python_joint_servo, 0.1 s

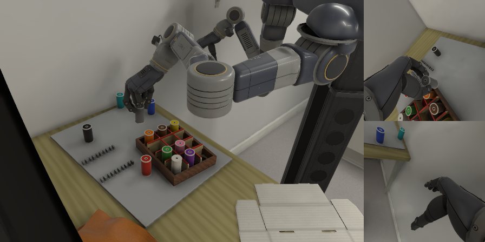R joints 95 8 -54 137 31 -108 -21, 325 -316 112, 0 0 -100, 100 0 0, 96, tips 15 -12 123, 21 106 124, 4 106 125, -13 107 122, -28 104 102. L joints 27 87 -92 98 49 -94 98, 528 113 144, 1 0 -100, -89 -46 -1, 22, tips 15 -27 124, 23 -64 125, 6 -64 125, -10 -41 57, -22 -41 52. Torso joints 573. Base. Camera 384 872 627, 1 -82 -57, -100 -5 5
right.servo_j([1.657, 0.143, -0.943, 2.384, 0.535, -1.878, -0.366])
right.gripper.move(0.096)
right.move_thumb(0.015, -0.012, 0.123)
right.move_index(0.021, 0.106, 0.124)
right.move_middle(0.004, 0.106, 0.125)
right.move_ring(-0.013, 0.107, 0.122)
right.move_little(-0.028, 0.104, 0.102)
left.servo_j([0.475, 1.512, -1.599, 1.714, 0.861, -1.641, 1.708])
left.gripper.move(0.022)
left.move_thumb(0.015, -0.027, 0.124)
left.move_index(0.023, -0.064, 0.125)
left.move_middle(0.006, -0.064, 0.125)
left.move_ring(-0.010, -0.041, 0.057)
left.move_little(-0.022, -0.041, 0.052)
torso.move(0.573)
base.move(0.000, 0.000, 0.000)

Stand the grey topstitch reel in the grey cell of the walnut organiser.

right.servo_j([1.654, 0.150, -0.943, 2.385, 0.539, -1.880, -0.359])
left.servo_j([0.549, 1.514, -1.620, 1.905, 0.882, -1.760, 1.877])
left.gripper.move(0.007)
left.move_thumb(0.017, -0.048, 0.117)
left.move_index(0.022, -0.054, 0.122)
left.move_middle(0.005, -0.054, 0.121)
left.move_ring(-0.011, -0.042, 0.056)
left.move_little(-0.021, -0.041, 0.051)
torso.move(0.571)
